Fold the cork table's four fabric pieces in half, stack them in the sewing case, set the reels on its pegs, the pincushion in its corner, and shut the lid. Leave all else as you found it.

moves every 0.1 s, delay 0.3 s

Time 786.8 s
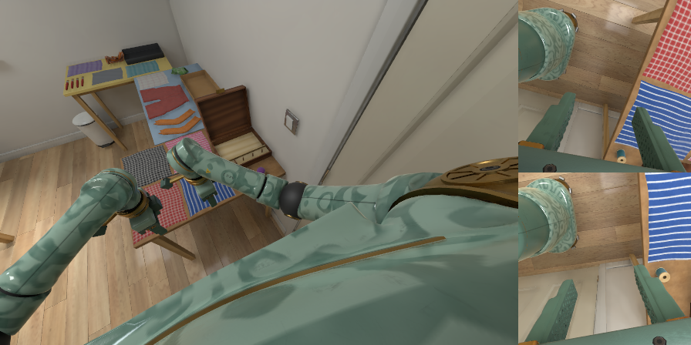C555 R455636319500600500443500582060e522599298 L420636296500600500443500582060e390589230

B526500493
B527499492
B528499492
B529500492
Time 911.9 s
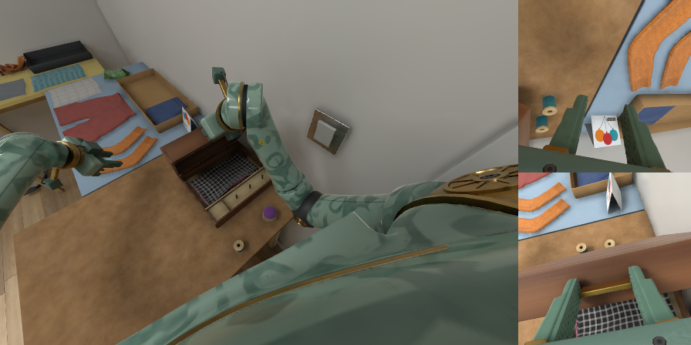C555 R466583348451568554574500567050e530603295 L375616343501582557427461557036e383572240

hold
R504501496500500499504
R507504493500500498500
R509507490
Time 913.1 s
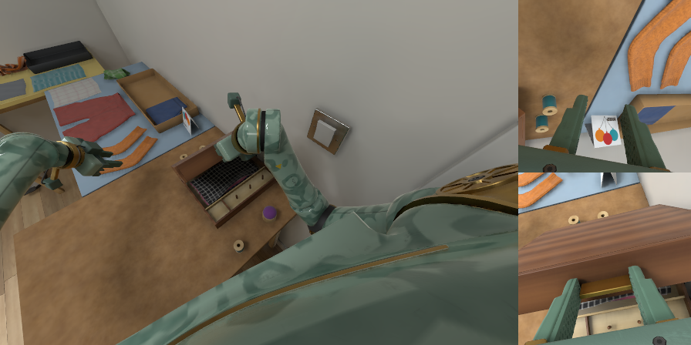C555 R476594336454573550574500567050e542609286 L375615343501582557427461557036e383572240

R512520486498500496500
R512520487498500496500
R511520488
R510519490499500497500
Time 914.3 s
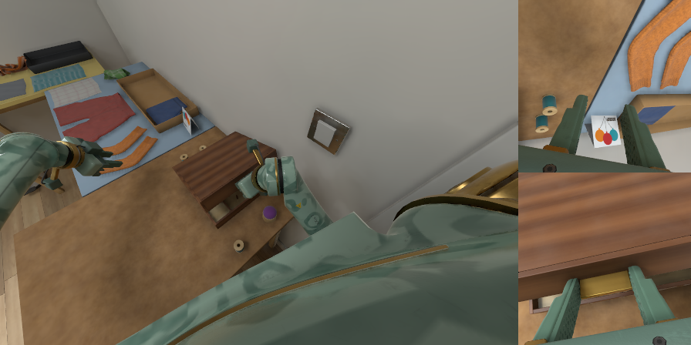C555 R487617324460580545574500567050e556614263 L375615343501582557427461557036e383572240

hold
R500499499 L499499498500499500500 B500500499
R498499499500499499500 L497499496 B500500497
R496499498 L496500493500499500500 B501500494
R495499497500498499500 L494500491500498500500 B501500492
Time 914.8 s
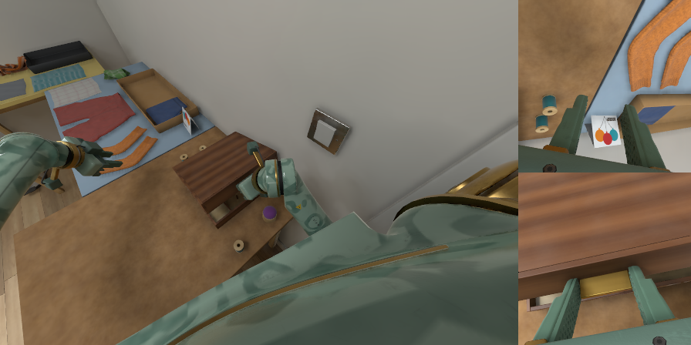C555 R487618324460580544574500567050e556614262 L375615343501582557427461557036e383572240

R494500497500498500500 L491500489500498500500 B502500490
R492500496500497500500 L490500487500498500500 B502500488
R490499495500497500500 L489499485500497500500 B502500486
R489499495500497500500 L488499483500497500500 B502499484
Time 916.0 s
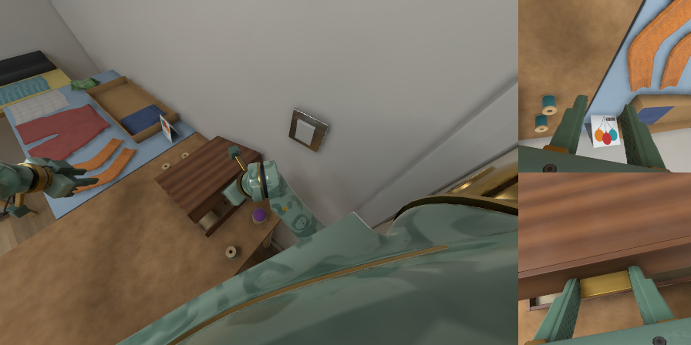C555 R476618319456581539566499575050e550614264 L362615325494582557420462547036e376571222

R487499491500495500500 L487500473499496500500 B503499477
R487499491500495500500 L488500474499496500500 B503500477
R488499491500495500500 L488500474500496500500 B503500477
R488499491500496500500 L489500475500496500500 B503499479
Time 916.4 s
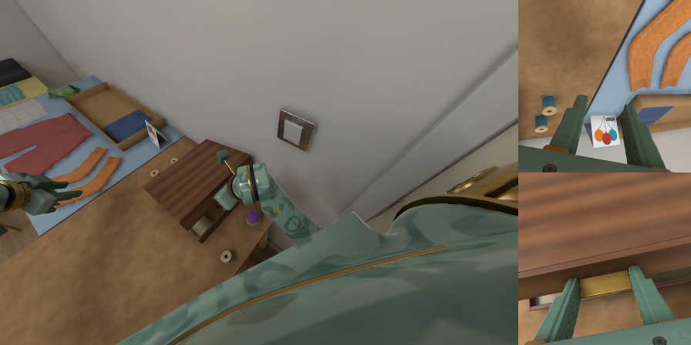C555 R469618316453581536560499580050e547614264 L356615313490582557417461541036e373568211

R489499491500496500500 L490500476500496500500 B503499480
R490499492500496500500 L491500478500496500500 B503500481
R491499493500497500500 L492500480500496499500 B502500483
R492499493500497500500 L493500482500497499500 B502499485
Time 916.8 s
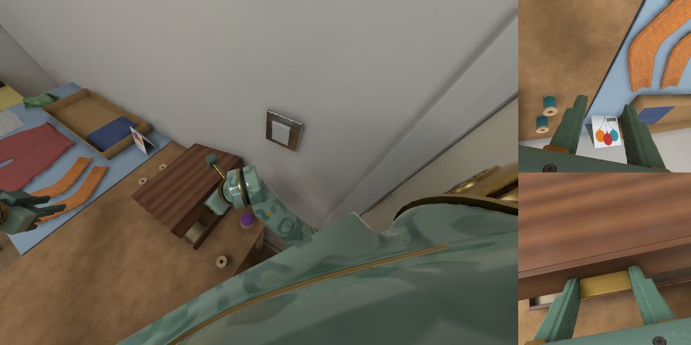C555 R464618312451581533554499584050e544614265 L351615302486582555415461536036e371564201

R493499494500498500500 L495500483500498500500 B502499486
R495499495500498500500 L496499486500498500500 B502500488
R496499496500498500500 L496499488500498500500 B501500490
R497499497 L497499491 B501500493
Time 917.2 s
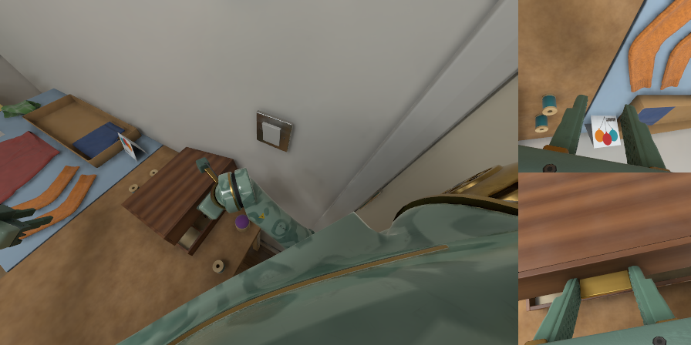C555 R459618309449581530550499587050e542613265 L347616293483582555413462531036e370559193

R499499498 L499500494500499500500 B501500495
R500499499500500500500
hold
L500499499
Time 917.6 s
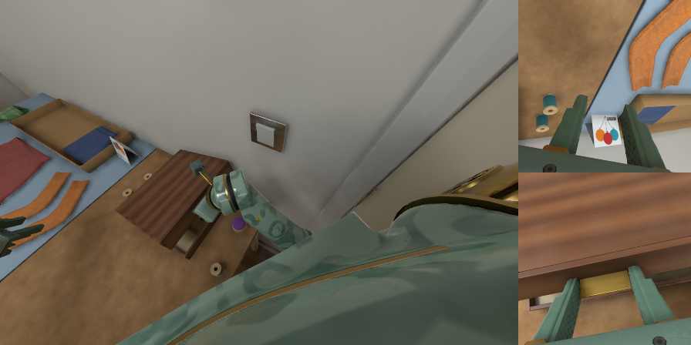C555 R457618307448581528547499588050e540613265 L345615288482582554412462529036e370555188

hold
hold
hold
R500499499501500499500 B500500499
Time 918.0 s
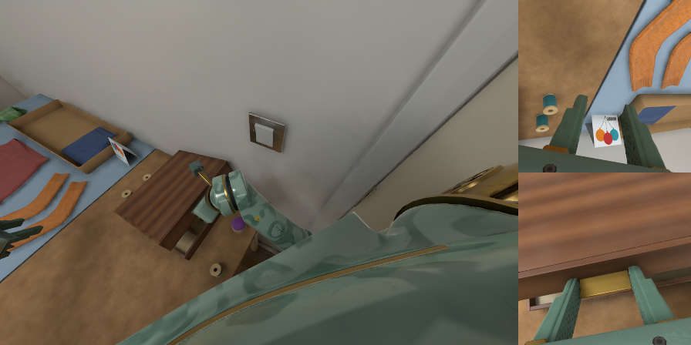C555 R457618306448581528547499588050e540613265 L345615287482582554412462528036e370555188

R498499497501499499500 B501500495
R495499495501498499500 B502501490
R495499494501497499500 B502501488
R495499495 B501500489
hold
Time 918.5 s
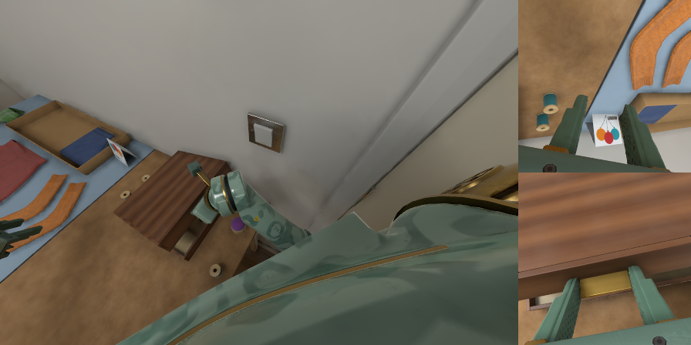C555 R456618306448581528546499589050e540613265 L345615287482582554412462528036e370555187

hold
R501499500500500500500
hold
hold
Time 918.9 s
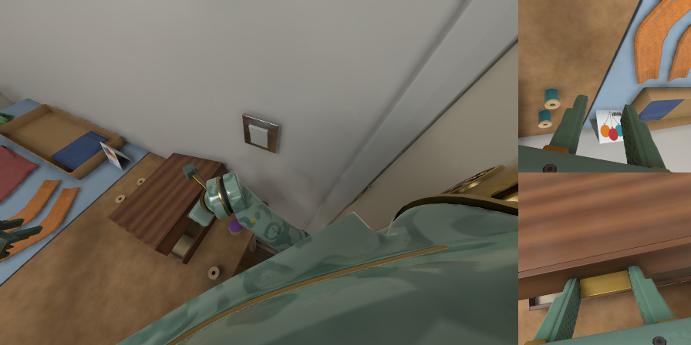C555 R454618304448581527544499590050e539613265 L345615287482582554412462528036e370555188

R501499500501500499500 L503502504500501498500
L506505507501502497503
L508508510501503496500
L510510512501504494500
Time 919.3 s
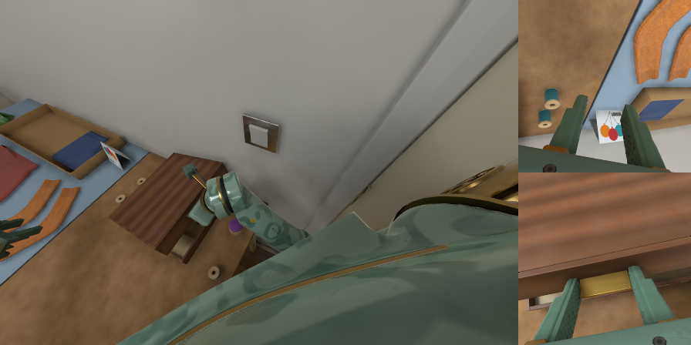C555 R454618304448581527544499590050e539613265 L345616287482582554412462528036e370555188

L511511514501505493500
L512512515501505493504
L512512517501505492500
L513513517501506492500
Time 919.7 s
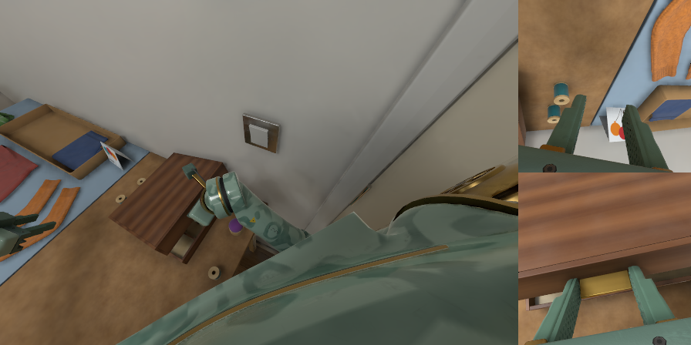C555 R454618304448581527544498590050e539613265 L349620293493582556411470533039e371561193

L514514517501506492500
L513514518501505492504
L513513518501505491500
L513513517501506492500
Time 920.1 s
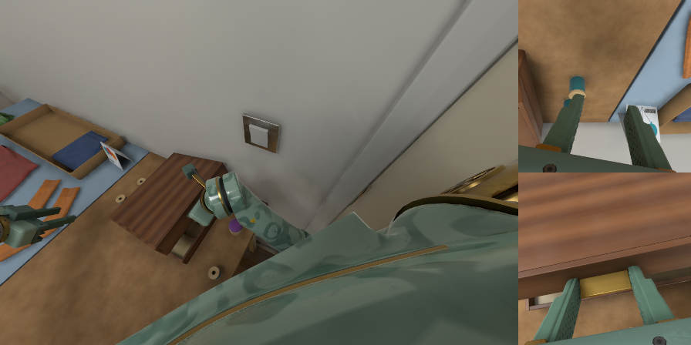C555 R454618304448581527544498590050e539613265 L355627300508582557411480540043e373568201

L513512516502506492500
L512512516501505493503
L511510515501504494500
L510509512501504494500
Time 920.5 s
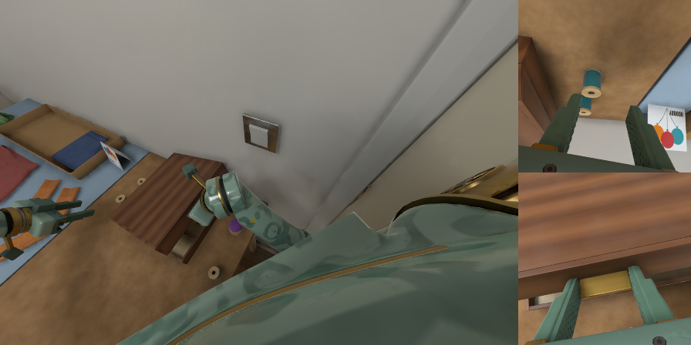C555 R454618304448581527544498590050e539613265 L360632307522579557412490547047e375573209

L507507510501503495500
L506506508501502496500
L504503504
hold
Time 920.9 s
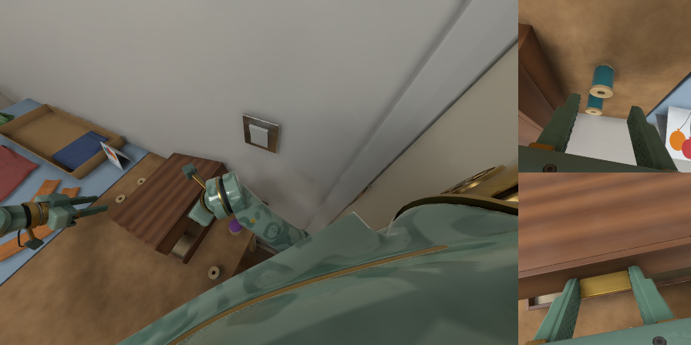C555 R454618304448581527544498590049e539613265 L364637313533575557415498553050e379578219

hold
L502502502
L503505504
L504507506
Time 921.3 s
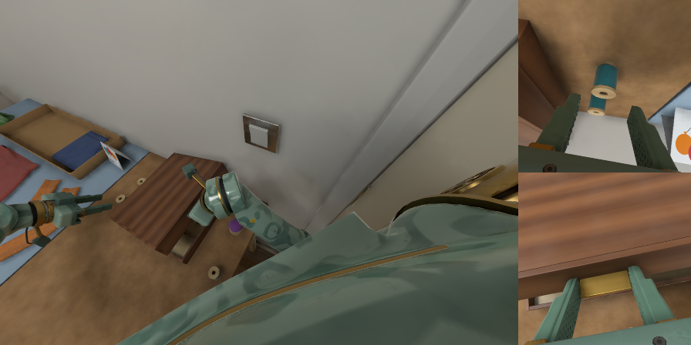C555 R454618304448581527544498590049e539613265 L365638315536574557416500554050e381579223

L505509507
L506510507
L506511507
L505510507
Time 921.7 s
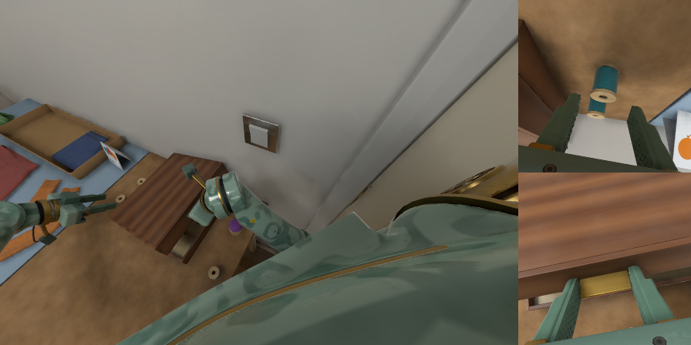C555 R454618304448581527544498590049e539613265 L367641317536574557416500554050e382580225

L506509508
L505507506
L503506505
hold
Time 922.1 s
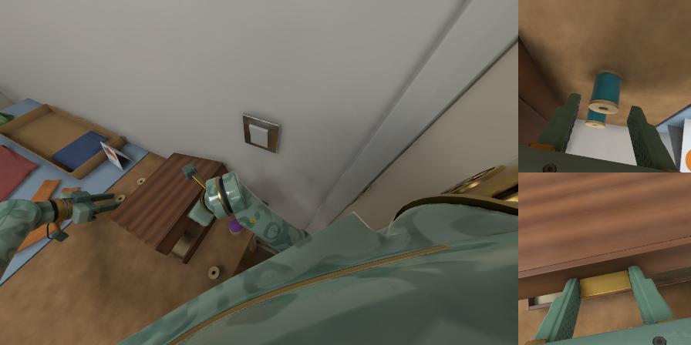C555 R454618304448581527544498590049e539613265 L369646320536574557416500554050e385581230

hold
L500500499
hold
L501500500500500500497
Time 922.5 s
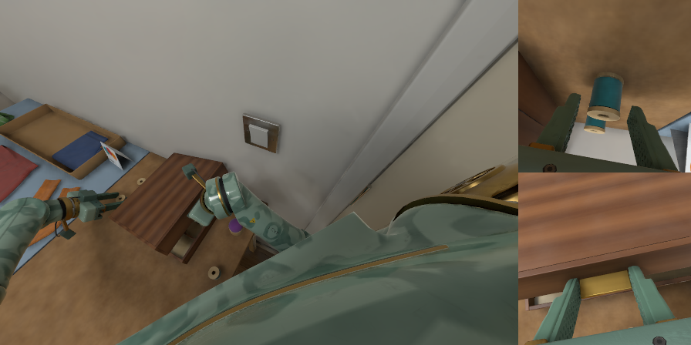C555 R454618304448581527544498590049e539613265 L370648322536574557416500554050e387582233

L501499500
L500499500500500500497
hold
L501499500500500500497
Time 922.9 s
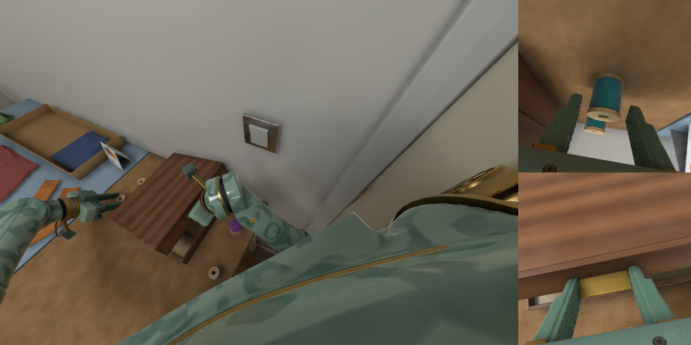C555 R454618304448581527544498590050e539613265 L370648322536574557416500554047e387582233

hold
L500500499500500500497
hold
L500499500500500500497
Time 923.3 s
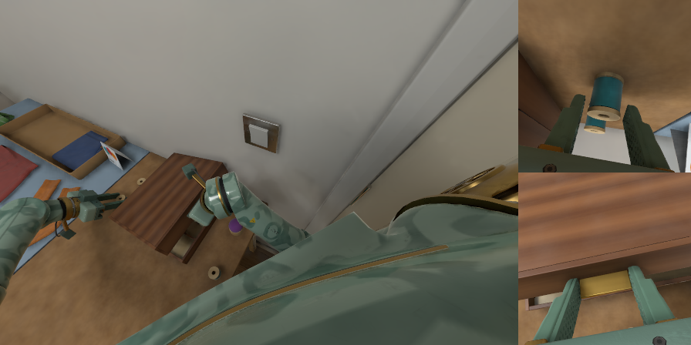C555 R454618304448581527544498590050e539613265 L370648322536574557416500554041e387582233

hold
L501499500500500500497
hold
L500500499500500500497
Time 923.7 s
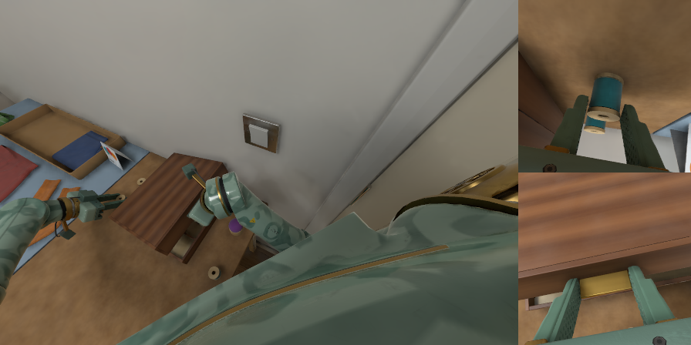C555 R454618304448581527544498590050e539613265 L370648322536574557416500554035e387582233

hold
hold
hold
hold
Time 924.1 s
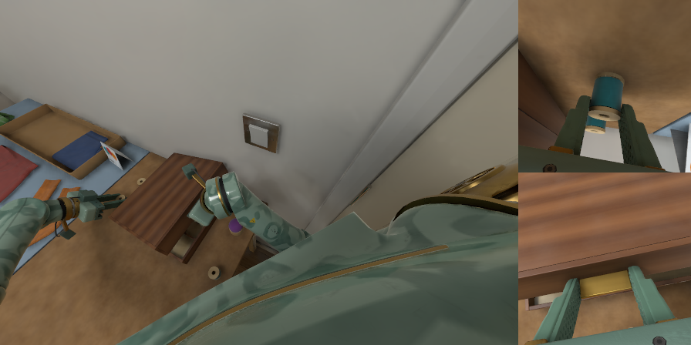C555 R454618304448581527544498590050e539613265 L370648322536574557416500554031e387582233

hold
L499496499
L498493498
L497491496
L497492494
L495493491
L495494489
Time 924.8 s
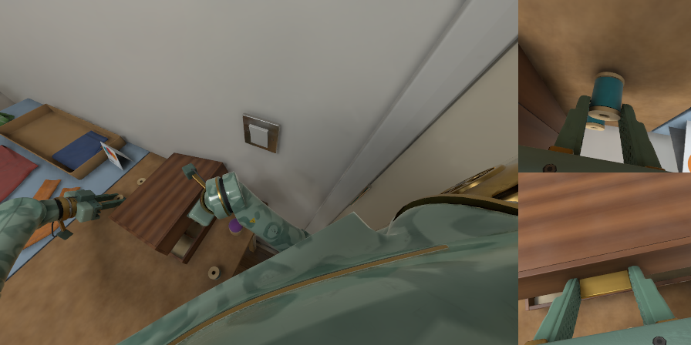C555 R454618304448581527544498590050e539613265 L369646321536574557416500554031e386582232

L493495485500499500500
L491496480500497500500
L488496475500495500500
L487496471500494500500
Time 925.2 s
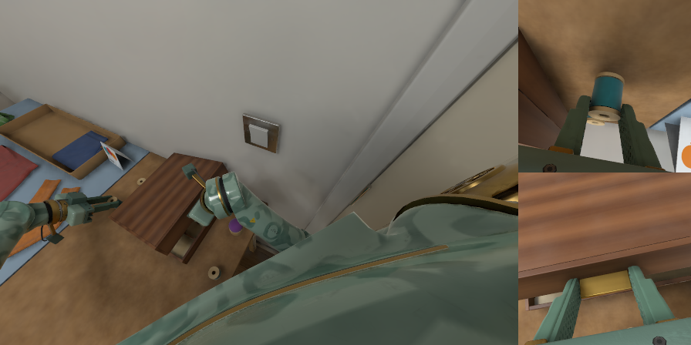C555 R454618304448581527544498590050e539613265 L367643317536574557416500553031e384581228

L487497471500494500500
L489498474500495499500
L493500478500496499500e494493477
L495501481500497500500e495493480
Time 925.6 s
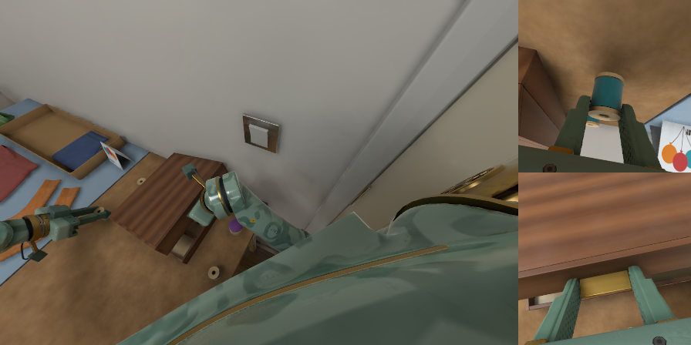C555 R454618304448581527543498590050e539613265 L361642304530575560411499546031e379580212

L497502482500497500500e498496482
L499504483500497500500
L501506484500498500500
L502507485500498500500
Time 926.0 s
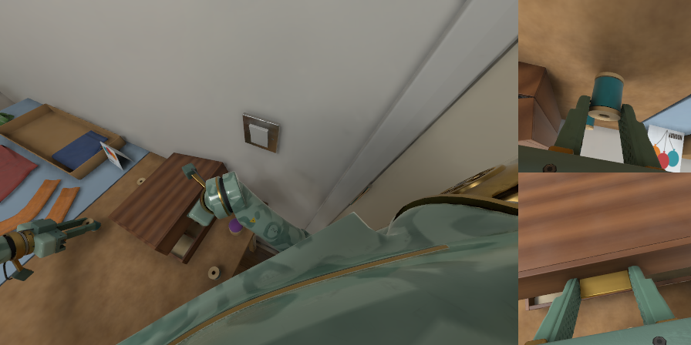C555 R454618304448581527543498590050e539613265 L359642296527574561409500541031e378577204

L504508487
L505508489500499500500
L504505494
hold
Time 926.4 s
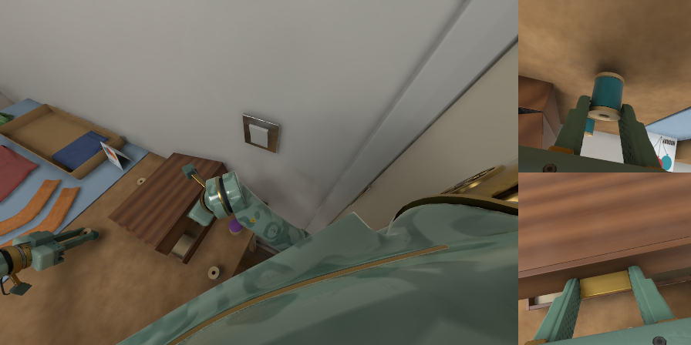C555 R454618304448581527543498590050e539613265 L359645289525574562407500538031e378577197

L501500500
hold
hold
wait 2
L501500500
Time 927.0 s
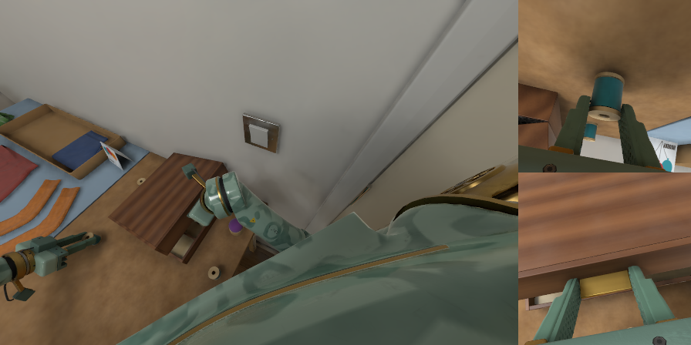C555 R454618304448581527543498590050e539613265 L360647287525574562407500537031e378577195

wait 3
L500500500
L500501500
L501502500
L501502500500500500518
hold
hold
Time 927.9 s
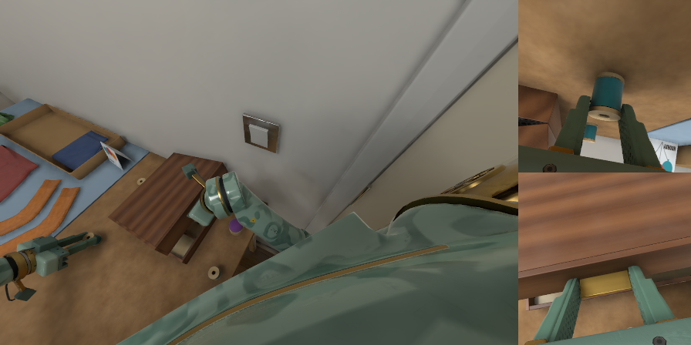C555 R454618304448581527543498590050e539613265 L361647287525574562407500537031e379578195

hold
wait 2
L499492498
L499485497
L500483497
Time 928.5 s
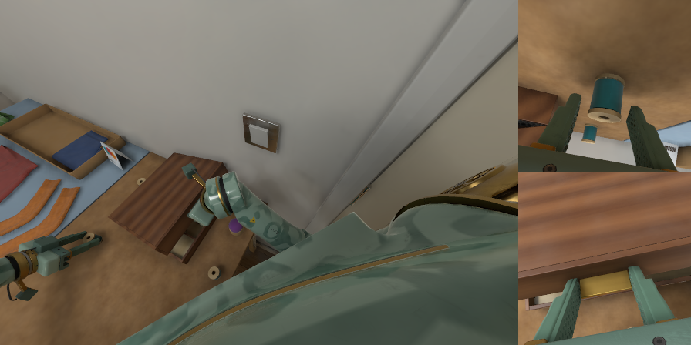C555 R454618304448581527543498590050e539613265 L361648287525574562407500537049e379578195

L500485498
L500488499
L500490501
L501492505
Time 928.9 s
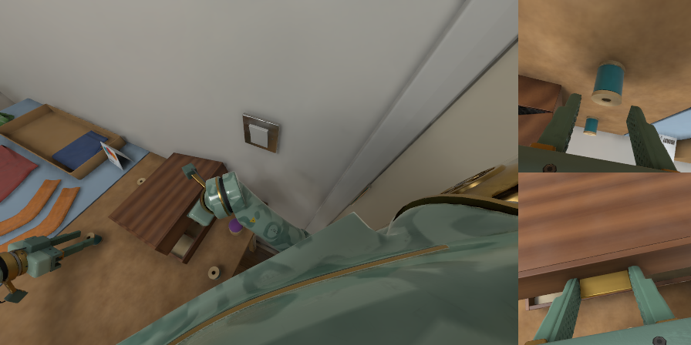C555 R454618304448581527543498590050e539613265 L360642286525574562407500537049e377574192

L502494509500502500500
L503496516500504500500
L504496524500504500500
L505496529500505500500
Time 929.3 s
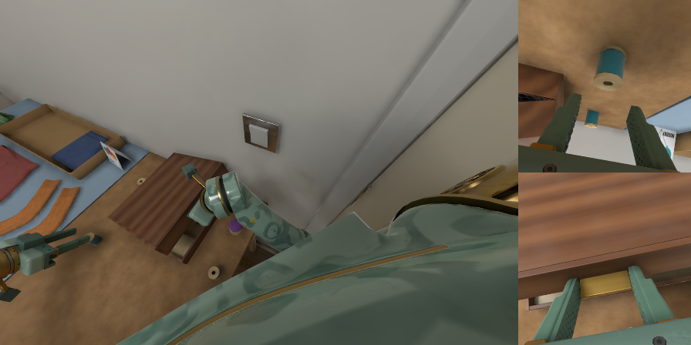C555 R454618304448581527543498590050e539613265 L360638288525574562407500537049e376572192

L506496532500505500500
L508496533500505501500
L509497533500505501500
L509498531500504500500
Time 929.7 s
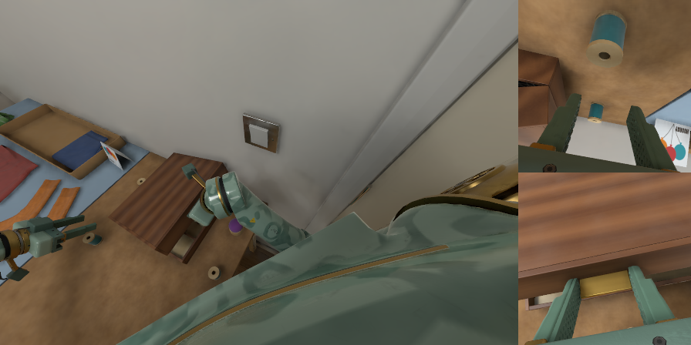C555 R454618304448581527544498590050e539613265 L362637298530574560410500544049e377576202

L510499527500503500500
L510499523500502500500
L510499521500502500500
L511501519
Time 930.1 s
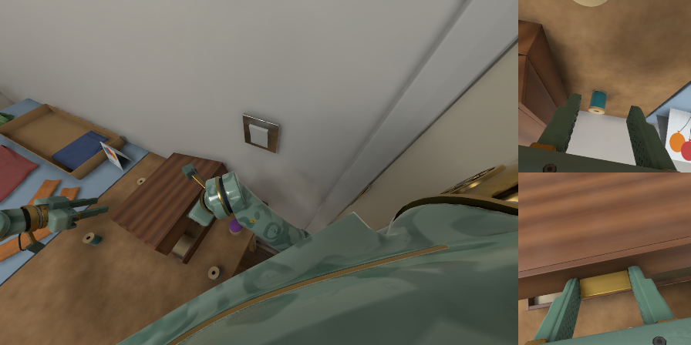C555 R454618304448581527544498590050e539613265 L366636313534574558414500550049e379578217

L511501518
L510501518501501501500
L510503518
L511503517
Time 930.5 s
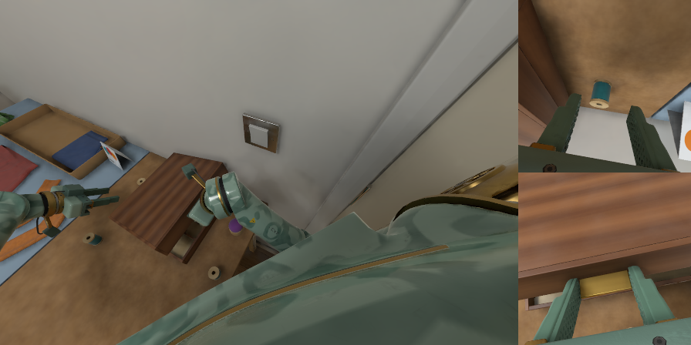C555 R454618304448581527544498590049e539613265 L370637322536574557415501553049e382579227

L511504516
L511504516500501500500
L510504515
L507503508
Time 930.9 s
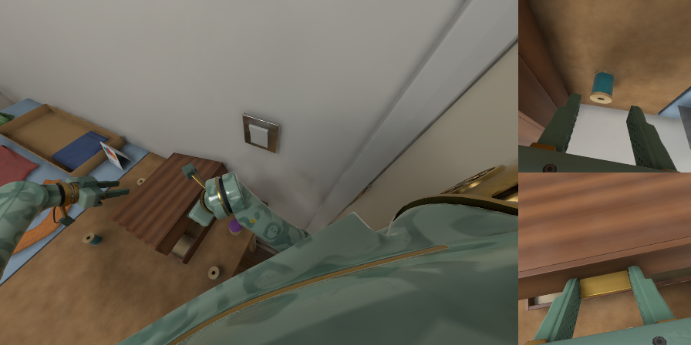C555 R454618304448581527544498590049e539613265 L375638331536574557416500553049e386580236

hold
hold
L500499500
hold
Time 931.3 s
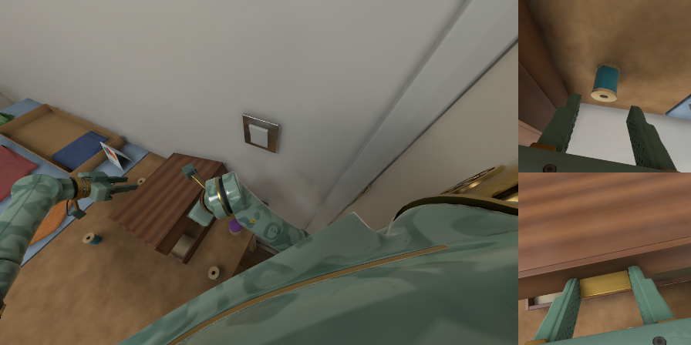C555 R454618304448581527544498590049e539613265 L378640335536574556416500554049e389580241

L501501502
L503504503
L504506504
L504508505
L505508507
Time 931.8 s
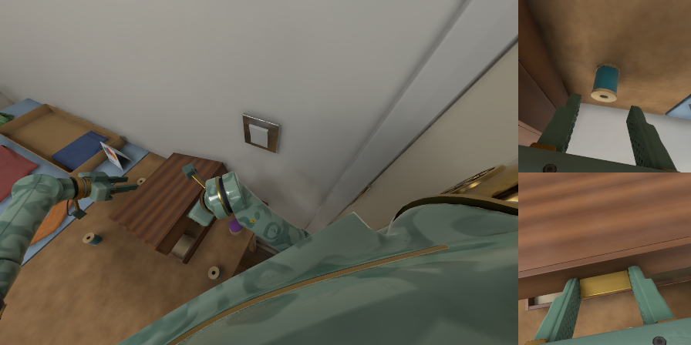C555 R454618304448581527544498590050e539613265 L378640335536574556416500554049e390580242

L505509507
L504508506
L504508506500499500497
L504507505
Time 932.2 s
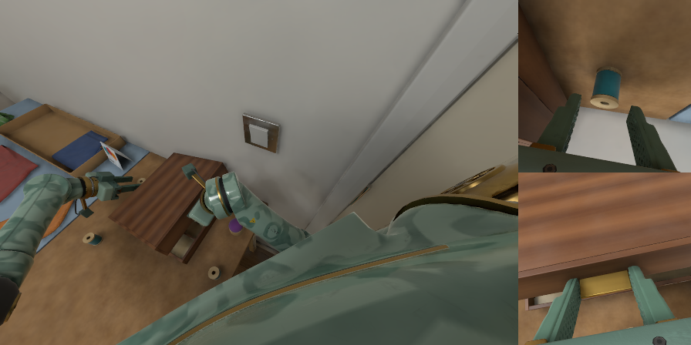C555 R454618304448581527544498590049e539613265 L380643337536574556416500554049e392580246

L503505504
L501502502
hold
hold
